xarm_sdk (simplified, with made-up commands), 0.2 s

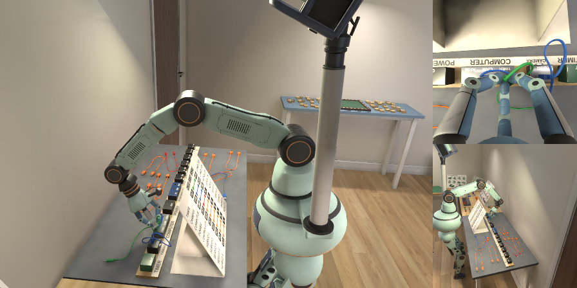R 468 56 65, -51 0 -86, 45 85 -27, 5, tips 0 -12 147, 10 8 147, -7 3 145. Base. Camera 190 1021 843, 6 -91 -41, -100 -8 4
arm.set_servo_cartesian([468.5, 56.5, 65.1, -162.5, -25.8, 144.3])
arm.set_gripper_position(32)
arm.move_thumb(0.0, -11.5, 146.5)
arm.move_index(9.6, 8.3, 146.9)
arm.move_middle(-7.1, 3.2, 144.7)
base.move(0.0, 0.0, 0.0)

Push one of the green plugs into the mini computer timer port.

arm.set_servo_cartesian([467.5, 56.6, 62.1, -162.4, -25.9, 144.3])
arm.set_gripper_position(50)
arm.move_thumb(0.0, 7.5, 135.5)
arm.move_index(-14.4, -7.7, 128.9)
arm.move_middle(12.9, -7.7, 129.7)
base.move(0.0, -0.1, 0.0)
